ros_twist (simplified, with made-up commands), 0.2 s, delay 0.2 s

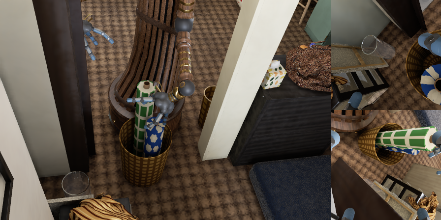R 420 -111 909, -11 56 -82, 73 60 31, 195, tips 0 -110 179, 109 0 179, 0 109 179, -109 0 179. L 510 331 765, 45 -53 -72, -76 -65 0, 148, tips 0 84 179, 146 0 157, 0 -83 179, -142 0 161. Camera 1477 952 2163, -58 -30 -76, -57 82 10

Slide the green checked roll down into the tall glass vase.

right_twist: {linear: {x: 0.000, y: -0.002, z: 0.000}, angular: {x: 0.00, y: 0.00, z: 0.00}}
right_gripper: {position: 0.195}
right_thumb: {thumb_x: 0.000, thumb_y: 0.000, thumb_z: 0.000}
right_index: {index_x: 0.000, index_y: 0.000, index_z: 0.000}
right_middle: {middle_x: 0.000, middle_y: 0.000, middle_z: 0.000}
right_ring: {ring_x: 0.000, ring_y: 0.000, ring_z: 0.000}
left_twist: {linear: {x: -0.126, y: -0.179, z: 0.154}, angular: {x: -0.04, y: 0.02, z: -0.59}}
left_gripper: {position: 0.148}
left_thumb: {thumb_x: 0.000, thumb_y: 0.000, thumb_z: 0.000}
left_index: {index_x: 0.000, index_y: 0.000, index_z: 0.000}
left_middle: {middle_x: 0.000, middle_y: 0.000, middle_z: 0.000}
left_ring: {ring_x: 0.000, ring_y: 0.000, ring_z: 0.000}
